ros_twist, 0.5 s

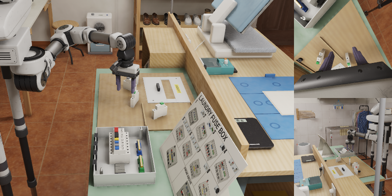R 620 108 157, 1 0 -100, -90 43 -1, 58. Base. Camera 555 -1221 881, 11 86 -50, 99 -10 4

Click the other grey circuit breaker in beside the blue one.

twist: {linear: {x: 0.035, y: 0.291, z: 0.001}, angular: {x: 0.01, y: 0.00, z: -0.44}}
gripper: {position: 0.058}
cmd_vel: {linear: {x: 0.000, y: 0.000}, angular: {z: 0.000}}
